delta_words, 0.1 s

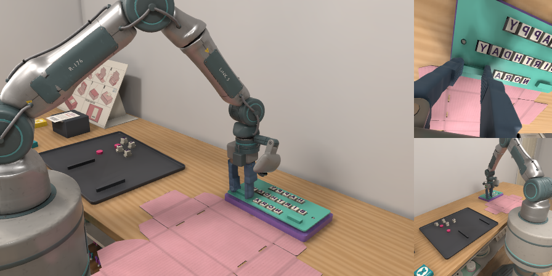R 130 567 954, 7 99 -8, 70 -11 -71, 39. Base. Camera 1371, 1 38 92, 100 -2 0

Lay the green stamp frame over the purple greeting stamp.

R down 4 tipaway 0 close 39
